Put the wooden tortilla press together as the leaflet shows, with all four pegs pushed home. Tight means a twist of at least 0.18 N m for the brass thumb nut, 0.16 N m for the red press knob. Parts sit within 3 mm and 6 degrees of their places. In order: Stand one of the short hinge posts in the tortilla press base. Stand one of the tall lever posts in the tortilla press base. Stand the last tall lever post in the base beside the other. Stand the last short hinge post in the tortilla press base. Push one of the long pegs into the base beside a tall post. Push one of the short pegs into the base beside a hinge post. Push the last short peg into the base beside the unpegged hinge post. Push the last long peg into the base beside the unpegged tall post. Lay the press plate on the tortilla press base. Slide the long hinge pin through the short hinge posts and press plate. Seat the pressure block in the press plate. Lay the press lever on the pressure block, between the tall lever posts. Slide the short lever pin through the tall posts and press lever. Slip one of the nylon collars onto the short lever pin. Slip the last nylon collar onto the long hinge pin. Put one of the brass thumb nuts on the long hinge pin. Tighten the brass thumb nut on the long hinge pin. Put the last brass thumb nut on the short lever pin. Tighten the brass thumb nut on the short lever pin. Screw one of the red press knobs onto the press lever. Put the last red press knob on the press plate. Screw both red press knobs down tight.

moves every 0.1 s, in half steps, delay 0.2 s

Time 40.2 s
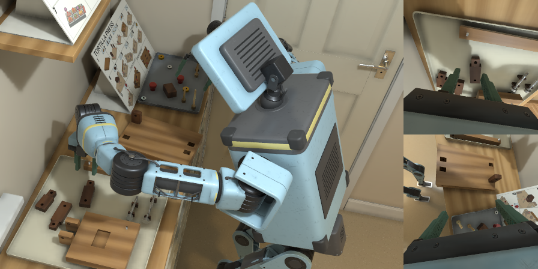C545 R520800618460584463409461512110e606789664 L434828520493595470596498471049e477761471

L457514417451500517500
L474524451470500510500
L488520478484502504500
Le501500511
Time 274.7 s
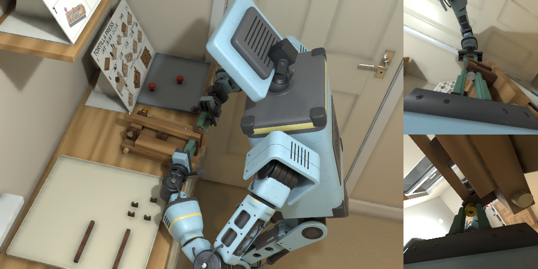C545 R530821578467501406542590487025e596800687 L525822559532499595517598495024e541824438

R500500500525498572500 L500500500475500428500
R500500500532498594500 L498500499468500408500
R500500500534500601500 L500500500466500399500e474466489
R500500500535500604500e514518494 L500500500465500396500
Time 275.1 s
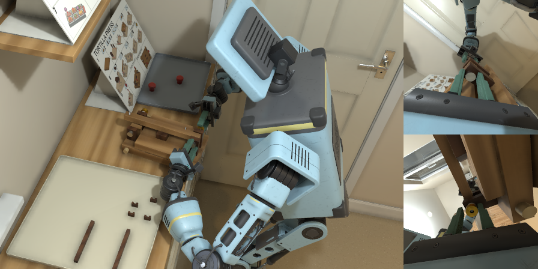C545 R530821577468501405508600499033e597802686 L525822559532499595551584483028e540823438

R500500500535500604500 L500500500465500396500
R500500500534498601500 L500500500465500396500
R500500500536498602500 L501498498465502396500
R500502500535500604500 L500500500464502398500e476464495
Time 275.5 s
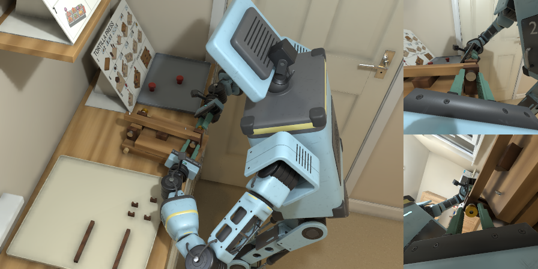C545 R531821577467501406435573523033e600806684 L525822560532499595593517469028e535816435

R500500500533500603500 L498500499464500398500
R500500500534498601500 L498500499464500398500
R498502499536498602500e515528483 L500502500465500396500
R498500499535500604500 L500500500465500396500e477466500
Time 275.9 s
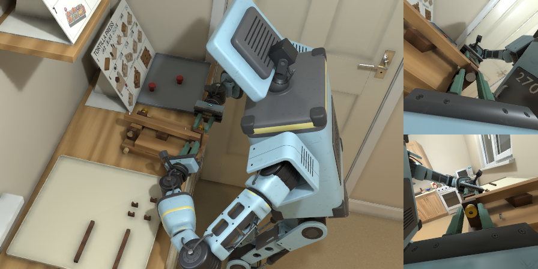C545 R531821577467501406406498533033e605812681 L525822559532499595574438474028e530809435

R500500500535500604500 L500500500465500396500
R502500501534498599500 L500498500465500403500
R500500500527498580500e514524481 L500500500472500421500
R498500499518500553490 L498500499482500447490
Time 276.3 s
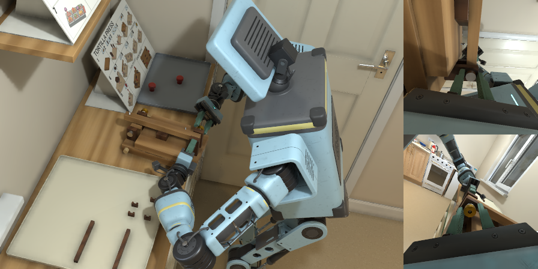C545 R531821577467501406438424521033e609819676 L525822560532499595506400497028e525802435

R500500500502500507500 L500500500496500491500
R500498500487500465500 L500500500513500535500
R500500500477500429500 L500500500525500572500e511518497
R500498500468500406500 L500500500532500594500
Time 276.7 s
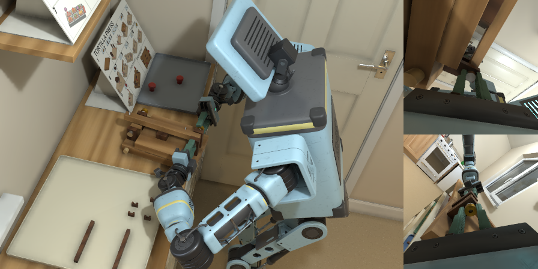C545 R531821577467501406458410514025e611822674 L525822560532500595481402506021e523799435

R500498500464502398500 L502500501533500603500
R500498500465502396500 L502502501535500604500
R500498500465502396500e477466523 L502502501535500604500
R500500500464502398500 L500502500536500602500
